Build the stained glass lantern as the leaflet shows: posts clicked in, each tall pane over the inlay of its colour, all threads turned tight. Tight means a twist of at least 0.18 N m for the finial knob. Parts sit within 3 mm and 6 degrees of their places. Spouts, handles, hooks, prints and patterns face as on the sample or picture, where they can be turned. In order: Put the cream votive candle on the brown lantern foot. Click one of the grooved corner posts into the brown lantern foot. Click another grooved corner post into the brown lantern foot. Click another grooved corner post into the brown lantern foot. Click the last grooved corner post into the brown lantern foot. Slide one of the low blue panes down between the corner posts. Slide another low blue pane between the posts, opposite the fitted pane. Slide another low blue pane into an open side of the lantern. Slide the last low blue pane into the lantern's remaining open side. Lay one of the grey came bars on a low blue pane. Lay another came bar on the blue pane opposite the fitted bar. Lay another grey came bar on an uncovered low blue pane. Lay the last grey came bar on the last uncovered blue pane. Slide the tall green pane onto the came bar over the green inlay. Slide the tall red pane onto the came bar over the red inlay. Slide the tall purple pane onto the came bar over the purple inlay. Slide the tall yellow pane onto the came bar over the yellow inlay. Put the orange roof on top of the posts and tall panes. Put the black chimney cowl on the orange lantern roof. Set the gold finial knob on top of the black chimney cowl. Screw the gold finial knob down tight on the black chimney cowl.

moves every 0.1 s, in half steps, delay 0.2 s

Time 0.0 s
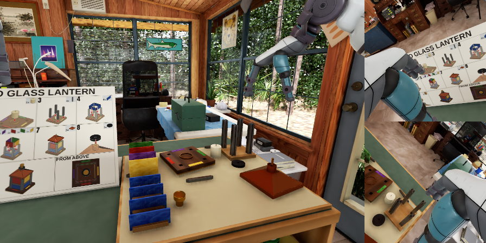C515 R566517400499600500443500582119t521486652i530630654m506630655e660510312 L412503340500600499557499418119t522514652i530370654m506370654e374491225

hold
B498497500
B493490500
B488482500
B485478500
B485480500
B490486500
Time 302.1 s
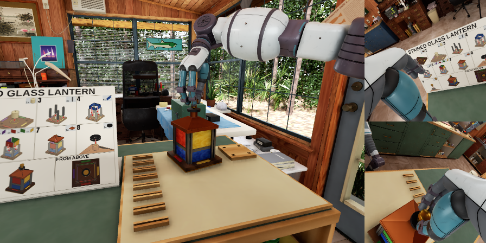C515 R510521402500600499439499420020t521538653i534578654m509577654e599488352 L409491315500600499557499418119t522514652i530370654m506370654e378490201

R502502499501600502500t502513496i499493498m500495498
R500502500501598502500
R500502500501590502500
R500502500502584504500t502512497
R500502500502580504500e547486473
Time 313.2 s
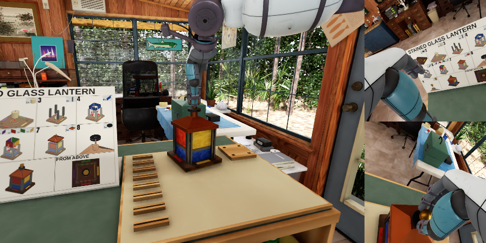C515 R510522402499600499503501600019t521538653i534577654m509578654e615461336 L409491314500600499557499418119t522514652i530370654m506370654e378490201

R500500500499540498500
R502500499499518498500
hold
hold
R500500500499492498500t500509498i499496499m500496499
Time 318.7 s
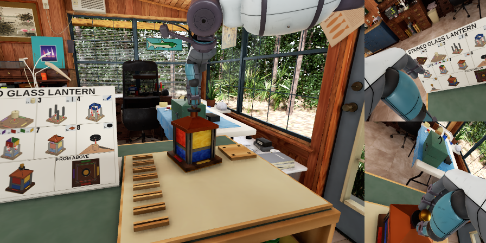C515 R510522402501600499494501600025t521535654i534580655m509580655e620462335 L409491314500600499557499418119t522514652i530370654m506370654e378490201

R498500501499420503500
R500500500499422503500
R501500502499422503500e512548514
R501498502499422503500
R501500502498422501500t500504500i499498500m500498500
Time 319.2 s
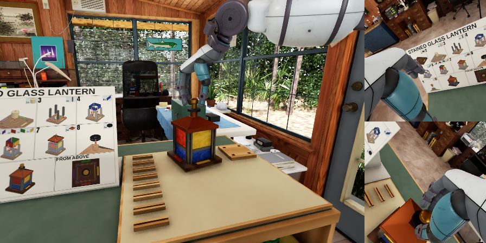C515 R509522401501600500424501565038t521529654i534587655m509587655e632475336 L409491314500600499557499418119t522514652i530370654m506370654e378490201

R500500500498420501500t500508500i499495500m500495500
R498500501496418502500i500492500m500492500
R498500501496416502500t500506500i500490500m500495500e437526535
R498500501498418501500t500505500i500495500m500495500
R498500501498428501500t500502500m500498500
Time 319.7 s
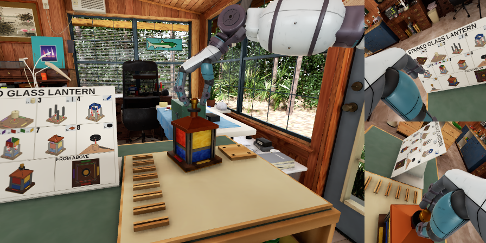C515 R510522402500600500400500497028t521535654i533583655m509582655e625484342 L409491314500600499557499418119t522514652i530370654m506370654e378490201

R497498499498452501500t500504498i500499499m500498499
R497500499500478500500t500509497i499496498m500496498
R500500500499500498500t500513496i499495498m500495498
R500500500499522498500
R500500500500550500500m500495498
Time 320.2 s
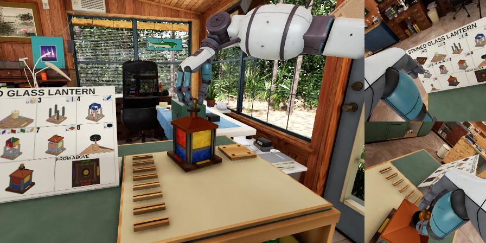C515 R510522402499600500414499448021t522537653i534578654m509579654e612487348 L409491315500600499557499418119t522514652i530370654m506370654e378490201

R500500500500570500500
R500502500501580502500
R500502500503584501500
R500500500503582501500e552484470
R500500500501578502500
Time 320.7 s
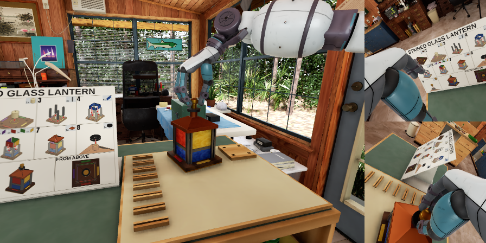C515 R510522402500600499400500494019t522538653i533577654m509578654e624484343 L409491314500600499557499418119t522514652i530370654m506370654e378490201

R500500500501576502500
R500500500500576500500
R501502502502576499500
R498502501502576499500
R500500500502580499500e465452493
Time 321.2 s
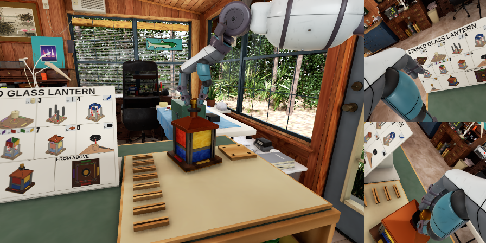C515 R510522401500600499422501563019t522538653i533577654m509579654e632476336 L409491314500600499557499418119t522514652i530370654m506370654e378490201

R501500502500586500500
R501502502500592500500
R500502500501602497500
R500502500501602497500
R498502501501590497500e397460506
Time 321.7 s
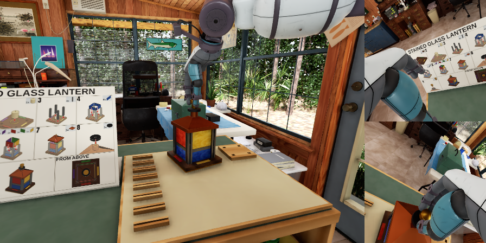C515 R510522402499600499489501599019t522538653i533577654m509579654e622462334 L409491314500600499557499418119t522514652i530370654m506370654e378490201

R501502502499570498500
R501502502499544498500
R500502500499522498500
R500502500499508498500
hold
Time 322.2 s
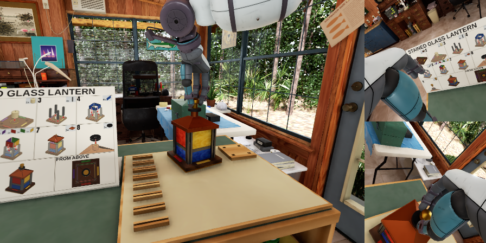C515 R510522402499600499558501581019t521538653i533577654m509579654e600452335 L409491314500600499557499418119t522514652i530370654m506370654e378490201

hold
R502502499500492500500t501506499i500498500m500497499
R502502499500480500500t500501500i500499500m500499500
R503500501500456500500t500499500i500501500m500501500
R501500502500432500500
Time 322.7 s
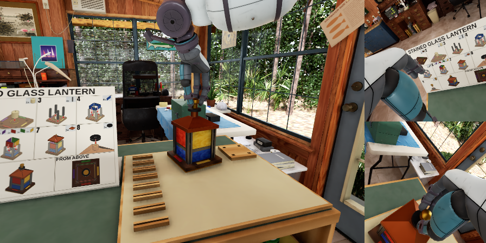C515 R510522402500600499560501580019t522538653i533578654m509579654e598452335 L409491314500600499557499418119t522514652i530370654m506370654e378490201

R503500501500412500500t499500500i500501500m500502500
R502498499499400503500t499500500i500502500m500502500
R500498500499402503500t499496499i500505500m500505500
R501500502499408503500t499492499i500507500m500506500e581572505
R498500501500412504500i500506500
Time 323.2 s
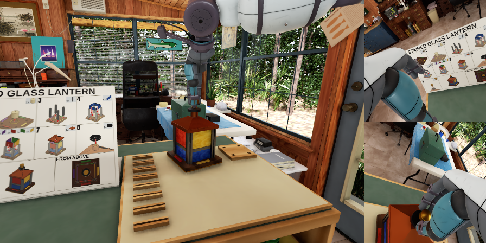C515 R510522402501600499498501600024t522536653i534579654m509581654e618459334 L409491314500600499557499418119t522514652i530370654m506370654e378490201

R501500502500418504500t500496500
R500498500499422503500
R500498500499422503500
R498500501499422503500t500500501i500501501
R499500503497424504500
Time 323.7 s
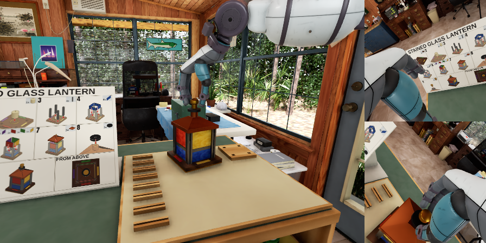C515 R510522402501600500432501574038t521528652i534586654m509586654e632474336 L409491315500600499557499418119t522514652i530370654m506370654e378490201

R499500503496422502500t500503500i500498500m500497500e468538530
R498498501498418501500t500507500i500494500m500493500
R498500501498416501500t500510500i500490500m500490500
R498498501498416501500t500501500i500499500m500501500
R497500499498424501500t501504499i500497499m500499499
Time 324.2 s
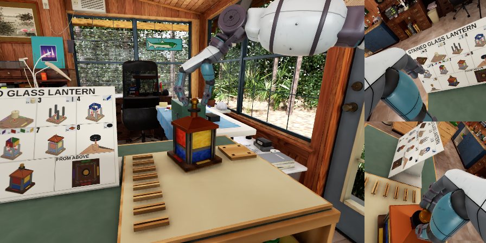C515 R510522402501600500400501502033t521531653i534585655m509584654e626484342 L409491314500600499557499418119t522514652i530370654m506370654e378490201

R497500499498446501500t501508498i499497499m500497499
R498500501500470500500t501514497i499492498m499492498
R500500500499494498500
R500500500499516498500
R500500500500542500500
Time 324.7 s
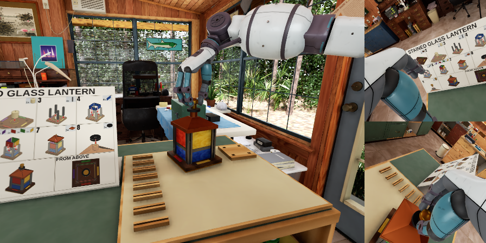C515 R510522402499600500415499448020t522538653i533578654m509579654e612486348 L409491315500600499557499418119t522514652i530370654m506370654e378490201

R500502500500566500500m500494498
R500502500500578500500
R500502500503584501500e567492469
R500502500503584501500
R501502502501580502500
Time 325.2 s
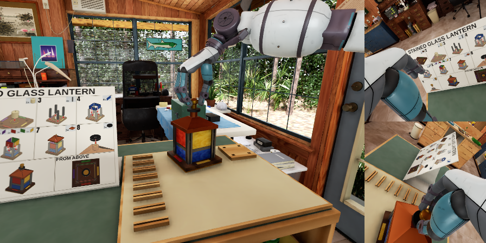C515 R510522402501600499401501489019t522538653i533577654m509578654e623484343 L409491314500600499557499418119t522514652i530370654m506370654e378490201

R501502502501576502500
R500502500503574501500
R500502500503576501500
R499502503502576499500
R499502503500578500500e469450492
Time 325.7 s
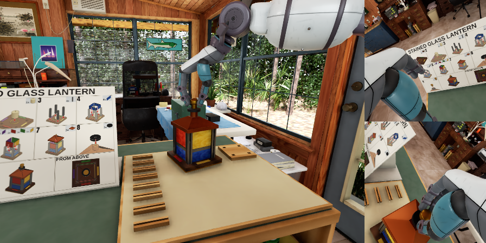C515 R510522401500600499420501559019t522538653i533577654m509578654e632476336 L409491314500600499557499418119t522514652i530370654m506370654e378490201

R501502502502582499500
R501502502502586499500
R501502502501594497500e417440501
R501502502499600498500
R501502502501594497500
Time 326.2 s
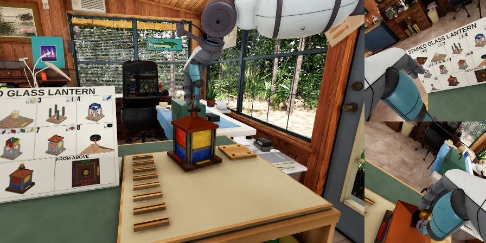C515 R510522402499600499474501597019t522538653i533577654m509578654e623462333 L409491314500600499557499418119t522514652i530370654m506370654e378490201

R500502500501580497500e413486514
R500502500501556497500e442508519
R501502502499530498500t500509498i499497500m500496499
R503502501499506498500t500504499i500499500m500499500
R503502501500486500500t500501500i500501500m500501500
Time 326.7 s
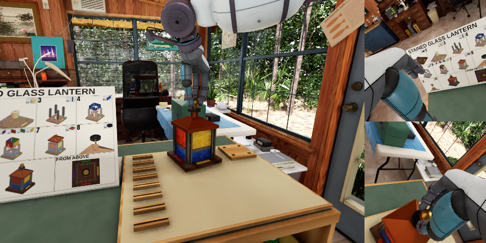C515 R510522402499600499556501583019t522538653i533577654m509578654e601454336 L409491314500600499557499418119t522514652i530370654m506370654e378490201

R503502501500460500500t500500499m500501500
R503500501500434500500t499500500i500501500m500502500
R501500502499410503500t500499500i500502500
R500498500499396503500t499498500i500503500m500503500e612562498
R502498499499396503500t499494500i500507500m500507500
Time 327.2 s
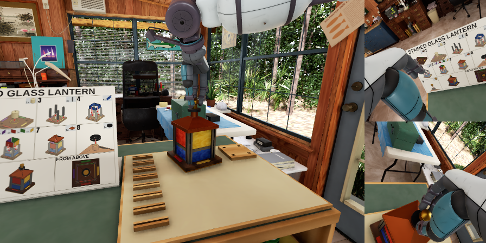C515 R510523402501600499537500593023t523536653i534578654m509579654e607456336 L409491314500600499557499418119t522514652i530370654m506370654e378490201

R500498500499404503500t499493499
R498498501500410504500t499495500i500505500
R497496499500416504500t500498500
R500496500500420504500i500501501e531554508
R501498502500422504500m500501500
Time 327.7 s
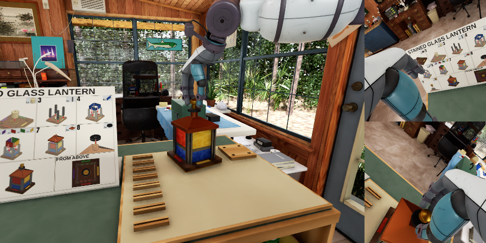C515 R510523402502600499450502587037t521529653i534586654m509586654e629471335 L409491314500600499557499418119t522514652i530370654m506370654e378490201

R501500502500422504500
R498498501499422503500i500499500
R498496501499420503500t500504500i500495499m500497500
R496496502499416503500t500507500i500492499m500493500
R499498503499416503500t500510500i500495500m500490500e442528535
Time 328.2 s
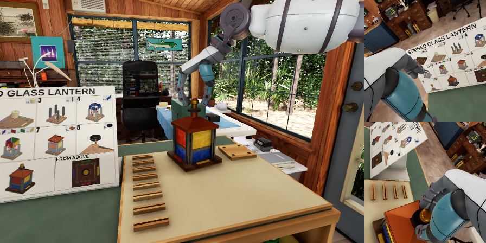C515 R510523401501600500405501532038t521528653i534587655m509587654e631481339 L409491315500600499557499418119t522514652i530370654m506370654e378490201

R499498503499418503500t500509500i500496500m500494500
R499498503499424503500t500503500i500496500m500496500
R496496502498444501500t500497500i500495500m500501500
R497498499500470500500t500503499i500499500m500498499
R500498500500494500500t500509497i499499499m500496498
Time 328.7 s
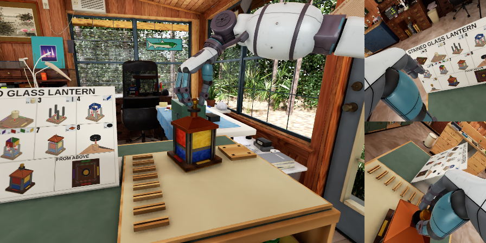C515 R510522402500600500409500459021t522537653i534579654m509579654e616487347 L409491315500600499557499418119t522514652i530370654m506370654e378490201

R501500502500514500500t500513497i499498499m500495499
R501500502500542500500t500509498i499498499m500497499
R500500500500566500500m500496499
R500500500503578501500
R500500500503584501500t501508498i500497499m500495498
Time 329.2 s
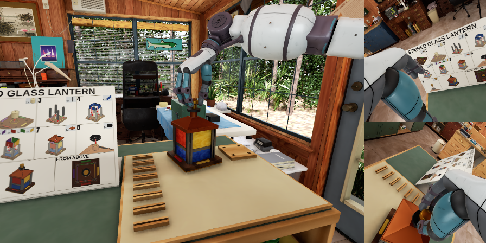C515 R510522402501600499408500461020t521538653i533578654m509578654e616486347 L409491315500600499557499418119t522514652i530370654m506370654e378490201

R500500500501584502500t501510498i500495499m500494498
R500500500501580502500t501511497e544482472
R500500500503576501500
R500500500503576501500t502511497m499493498
R500500500503576501500
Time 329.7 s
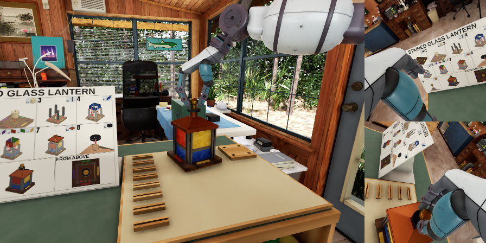C515 R510523402501600498406501535019t521538653i534578654m509578654e631481339 L409491314500600499557499418119t522514652i530370654m506370654e378490201

R498500501503576501500e487458489
R498500501502578499500
R498500501502584499500
R498500501501590497500
R500500500501598497500e412438501
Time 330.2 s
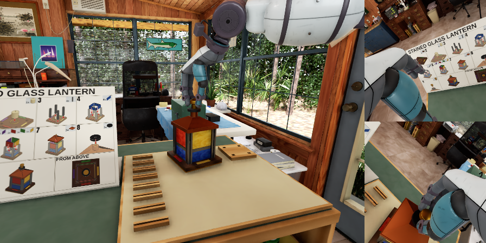C515 R510523402499600499452501588019t522538653i534578654m508577654e629470335 L409491314500600499557499418119t522514652i530370654m506370654e378490201

R501500502501602497500
R499500503501596497500
R500500500501580497500
R500500500500552496500
R500500500498528496500
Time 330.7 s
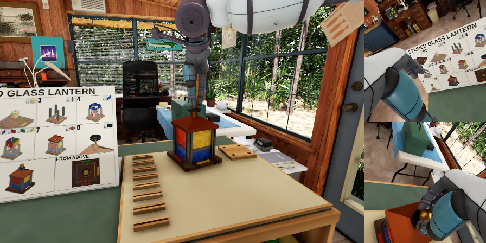C515 R510523402498600499538501592019t522538653i534577654m508577654e607455335 L409491314500600499557499418119t522514652i530370654m506370654e378490201

R502500499499512498500t500509498i499496499m500496498
Rt500508498i499497499
Rt500507498m501497498
Rt500509498m500496498
R500502500500498500500t500507498i499497499m500497498
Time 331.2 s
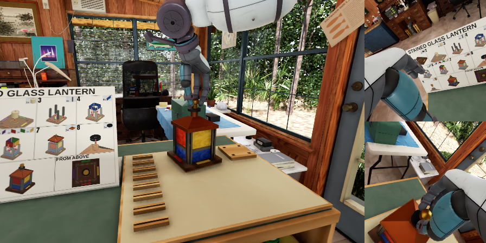C515 R510523402500600500561501579019t522538653i534578654m508577654e598452335 L409491314500600499557499418119t522514652i530370654m506370654e378490201

R501500502500492500500t500502500i500499500m500499500
R501500502500478500500t500499500i500501500m499500500
R501500502500454500500m500501500e553520502
R502500499500430500500t500499500i500501500m500501500
R503500501500412500500i500501500m500502500
R502498499498400501500t500497500i500504500m500504500
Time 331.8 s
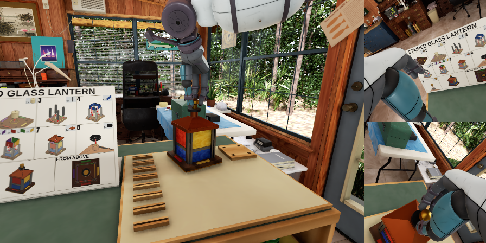C515 R509523402500600499546501589022t523536653i534579654m508578654e603454335 L409491314500600499557499418119t522514652i530370654m506370654e378490201

R502498499499402503500t499493500i500507500m500508500
R500500500500408504500t499493500i500507500
R500500500499412503500t499496500m501505500e561564504
R498498501499418503500
R499500503499422503500
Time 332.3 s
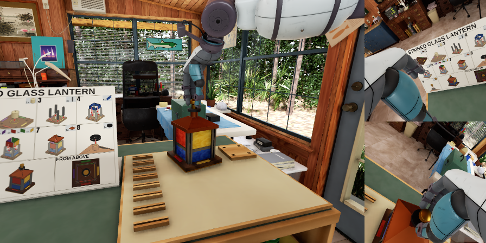C515 R510523402501600499463501593035t522530653i534585654m508585654e626467334 L409491314500600499557499418119t522514652i530370654m506370654e378490201

R501500502499424503500
R500500500497424504500e500544518
R500500500497422504500t500502500
R499502503498420501500t500505500i500496500m500496500
R498500501498418501500t500509500i500493500m500493500
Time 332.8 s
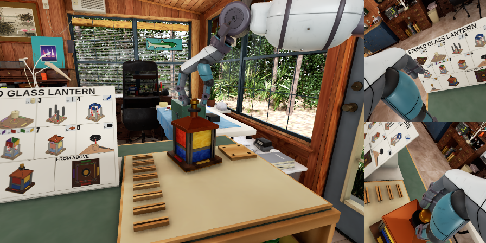C515 R510522402501600500414501550038t521529653i534587654m509587654e632479338 L409491314500600499557499418119t522514652i530370654m506370654e378490201

R497500499498416501500t500510500i500490500m500490500
R498500501498418501500t500504500i500495500m500496500
R498500501498426501500i500495500m500495500e425514533
R497500499497448499500t500502499i499499500m500499500
R497500499499472498500t500508498i499497499m500497499
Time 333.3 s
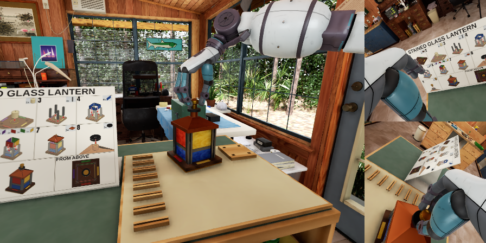C515 R510522402500600500405500470021t522537654i534579655m509580654e619485345 L409491314500600499557499418119t522514652i530370654m506370654e378490201

R500500500499496498500t501514496i499496498m500497498
R499502498500518500500t500511497
R499502498500546500500t500508498i499497499m500498499
R500502500500568500500
R500502500500578500500t501509498m499497499
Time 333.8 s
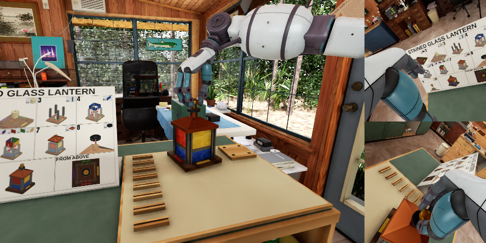C515 R510522402500600499412499453020t521538653i534578654m509579654e614486347 L409491315500600499557499418119t522514652i530370654m506370654e378490201

R500502500500582500500t501510498i499496499m499496499
R500502500501582502500t501512497i499495499m500495499e558482468
R500502500503580501500i500494499
R501502502503578501500e526474477
R498502501503576501500m500494498
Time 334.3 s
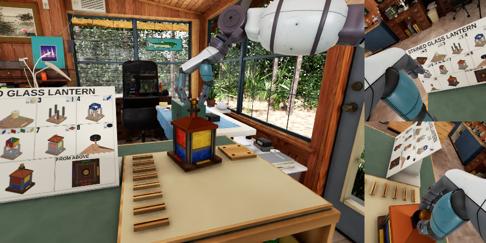C515 R510522402500600499402501522020t521538653i533578654m509579654e629482340 L409491314500600499557499418119t522514652i530370654m506370654e378490201

R498502501500574500500
R501502502500576500500
R501502502502580499500
R498502501502584499500e448444496
R498502501502590499500
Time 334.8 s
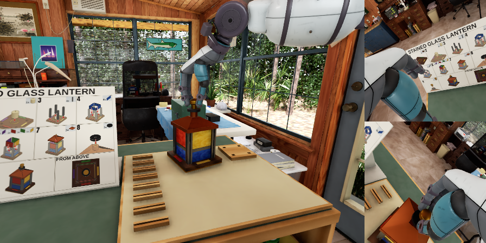C515 R510523402500600499441501581019t521539653i534578655m509578654e631472335 L409491314500600499557499418119t522514652i530370654m506370654e378490201

R499502503499598498500
R501502502499600498500
R501502502501592497500e398456504
R500502500501578497500
R501502502498552496500
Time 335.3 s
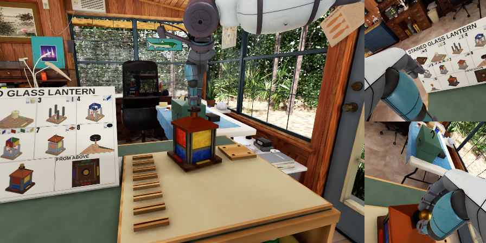C515 R510523402498600499523501597019t522538653i534577655m509578654e612455334 L409491314500600499557499418119t522514652i530370654m506370654e378490201

R501502502498528496500
hold
R502502499500502500500
hold
hold
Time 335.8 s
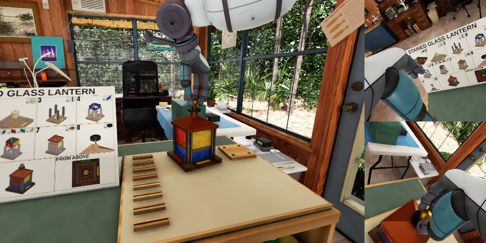C515 R510523402500600500561500579019t521538653i534577654m509578654e597451334 L409491314500600499557499418119t522514652i530370654m506370654e378490201

R501502502499492498500t501509498i499497499m499497499
R501502502499480498500t500503500i500499500m500499500
R501502502498456501500t500499500i500501500m500501500
R503502501498432501500
R502502499498412501500i500501500m500501500
